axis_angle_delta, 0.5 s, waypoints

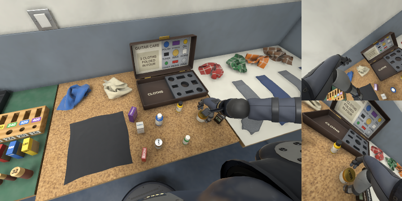R 381 -391 53, 0 0 -100, 99 -14 0, 63, tips 15 8 124, 24 86 125, 6 86 125, -10 40 66, -22 39 60. L 500 -96 558, 0 0 -100, -100 0 0, 96, tips 15 12 123, 21 -106 124, 4 -106 125, -13 -107 122, -28 -104 102. Base. Head -18 52. Camera 122 -23 625, 59 -19 -79, -31 -95 0

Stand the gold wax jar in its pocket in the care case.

right position: 0.0 0.0 -0.8; gripper: 5.9; thumb: 0.0 0.5 0.0; index: 0.0 -0.5 0.0; middle: 0.0 -0.4 0.0; ring: 0.0 0.0 0.1; little: 0.0 0.1 0.0
left position: 0.0 -0.1 0.0
base: 0.0 0.0 0.0
head: 0.1 0.0
